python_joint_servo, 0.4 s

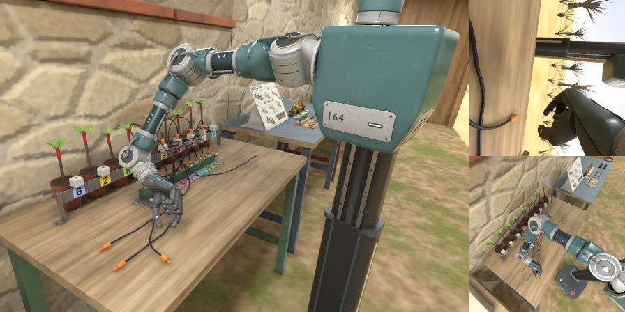R joints 56 83 -112 82 -16 70 -28, 301 -349 97, 51 62 -60, -75 66 3, 10, tips 15 29 124, 16 65 125, 6 43 74, -10 40 66, -22 39 59. Torso joints 829. Base. Camera 654 213 558, -68 -63 -37, -70 72 6
arm.servo_j([0.981, 1.448, -1.962, 1.438, -0.273, 1.220, -0.489])
arm.gripper.move(0.010)
arm.move_thumb(0.015, 0.029, 0.124)
arm.move_index(0.016, 0.065, 0.125)
arm.move_middle(0.006, 0.043, 0.074)
arm.move_ring(-0.010, 0.040, 0.066)
arm.move_little(-0.022, 0.039, 0.059)
torso.move(0.829)
base.move(0.000, 0.000, 0.000)

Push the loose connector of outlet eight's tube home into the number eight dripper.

arm.servo_j([1.119, 1.216, -2.001, 1.233, -0.569, 1.533, -0.538])
arm.move_thumb(0.014, 0.029, 0.124)
arm.move_index(0.015, 0.065, 0.126)
arm.move_middle(0.006, 0.044, 0.074)
arm.move_little(-0.022, 0.040, 0.059)
torso.move(0.831)
